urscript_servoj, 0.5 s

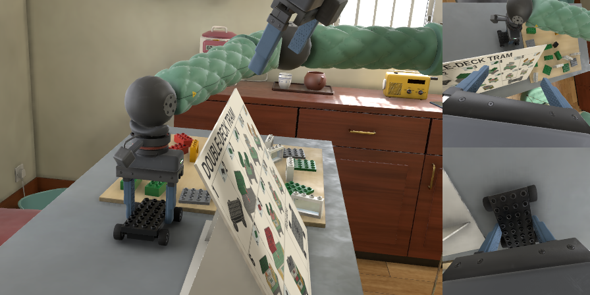R joints 92 1 -100 52 -83 82 -20, 964 155 34, 0 0 -100, 95 -33 0, 63. L joints 96 60 -72 103 105 -83 6, 789 304 349, 26 -42 -87, -67 -73 16, 110. Torso joints 603. Base. Camera 997 1031 440, -17 -94 -30, -99 16 5
servoj([1.5986, 0.0105, -1.7500, 0.9109, -1.4406, 1.4366, -0.3489]) # right
rq_move(110) # right
servoj([1.6789, 1.0395, -1.2530, 1.7962, 1.8303, -1.4447, 0.1068]) # left
rq_move(0) # left
set_torso([0.603])
set_base([0.000, 0.000, 0.0000])

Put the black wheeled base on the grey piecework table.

servoj([1.5953, 0.0095, -1.7526, 0.9087, -1.4442, 1.4330, -0.3496]) # right
rq_move(139) # right
servoj([1.6775, 1.0388, -1.2535, 1.7940, 1.8300, -1.4441, 0.1054]) # left
